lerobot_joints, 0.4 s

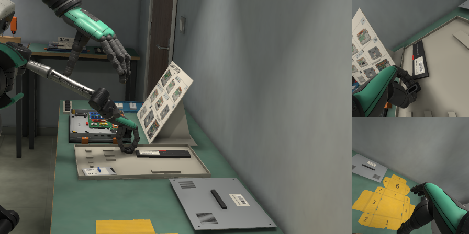R joints 8 136 41 107 121 -74 43, 438 -195 443, 0 0 -100, 100 0 0, 96, tips 15 -12 123, 21 106 124, 4 106 125, -13 107 122, -28 104 102. L joints 93 106 -104 116 44 -48 67, 413 536 22, 3 3 -100, -81 -59 -4, 19, tips 15 -30 124, 24 -65 125, 6 -64 125, -10 -40 63, -21 -39 57. Torso joints 210. Base. Camera 650 -1222 658, -4 96 -27, 99 6 8
{"right_j1.pos": 7.7, "right_j2.pos": 136.1, "right_j3.pos": 41.0, "right_j4.pos": 107.0, "right_j5.pos": 121.4, "right_j6.pos": -73.9, "right_j7.pos": 42.9, "right_grip.pos": 100, "right_thumb_x.pos": 15.0, "right_thumb_y.pos": -12.0, "right_thumb_z.pos": 123.1, "right_index_x.pos": 21.1, "right_index_y.pos": 105.6, "right_index_z.pos": 124.2, "right_middle_x.pos": 3.9, "right_middle_y.pos": 106.3, "right_middle_z.pos": 125.3, "right_ring_x.pos": -12.5, "right_ring_y.pos": 106.7, "right_ring_z.pos": 121.6, "right_little_x.pos": -28.1, "right_little_y.pos": 104.4, "right_little_z.pos": 102.2, "left_j1.pos": 93.4, "left_j2.pos": 105.9, "left_j3.pos": -104.5, "left_j4.pos": 115.6, "left_j5.pos": 44.2, "left_j6.pos": -48.4, "left_j7.pos": 66.8, "left_grip.pos": 20, "left_thumb_x.pos": 15.1, "left_thumb_y.pos": -30.3, "left_thumb_z.pos": 124.1, "left_index_x.pos": 23.7, "left_index_y.pos": -64.8, "left_index_z.pos": 125.3, "left_middle_x.pos": 6.0, "left_middle_y.pos": -64.2, "left_middle_z.pos": 125.0, "left_ring_x.pos": -9.7, "left_ring_y.pos": -40.4, "left_ring_z.pos": 63.1, "left_little_x.pos": -20.7, "left_little_y.pos": -39.0, "left_little_z.pos": 56.8, "t1.pos": 209.8, "forward.pos": 0.0, "left.pos": 0.0, "turn_left.pos": 0.0}

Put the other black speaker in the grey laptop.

{"right_j1.pos": 7.6, "right_j2.pos": 136.1, "right_j3.pos": 41.0, "right_j4.pos": 107.0, "right_j5.pos": 121.4, "right_j6.pos": -73.9, "right_j7.pos": 42.9, "right_grip.pos": 100, "right_thumb_x.pos": 14.9, "right_thumb_y.pos": -12.0, "right_thumb_z.pos": 123.1, "right_index_x.pos": 21.1, "right_index_y.pos": 105.6, "right_index_z.pos": 124.3, "right_middle_x.pos": 3.9, "right_middle_y.pos": 106.3, "right_middle_z.pos": 125.3, "right_ring_x.pos": -12.6, "right_ring_y.pos": 106.7, "right_ring_z.pos": 121.6, "right_little_x.pos": -28.2, "right_little_y.pos": 104.3, "right_little_z.pos": 102.2, "left_j1.pos": 94.1, "left_j2.pos": 107.8, "left_j3.pos": -100.5, "left_j4.pos": 117.5, "left_j5.pos": 47.7, "left_j6.pos": -52.6, "left_j7.pos": 64.4, "left_grip.pos": 4, "left_thumb_x.pos": 16.6, "left_thumb_y.pos": -46.1, "left_thumb_z.pos": 119.6, "left_index_x.pos": 22.7, "left_index_y.pos": -55.9, "left_index_z.pos": 123.3, "left_middle_x.pos": 6.1, "left_middle_y.pos": -55.2, "left_middle_z.pos": 122.1, "left_ring_x.pos": -9.6, "left_ring_y.pos": -40.3, "left_ring_z.pos": 58.3, "left_little_x.pos": -20.6, "left_little_y.pos": -39.3, "left_little_z.pos": 53.2, "t1.pos": 209.8, "forward.pos": 0.0, "left.pos": 0.1, "turn_left.pos": 0.0}
